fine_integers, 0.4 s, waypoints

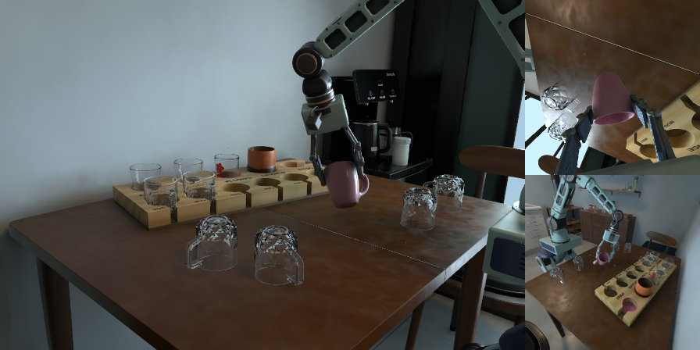R 476 14 108, -13 -33 -93, 81 50 -30, 76. Camera -81 898 373, 65 -71 -26, -73 -68 2
47576,1401,10804,14369,26900,-5637,7615

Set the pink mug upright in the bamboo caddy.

54731,-3022,16744,13159,25434,-5558,6700
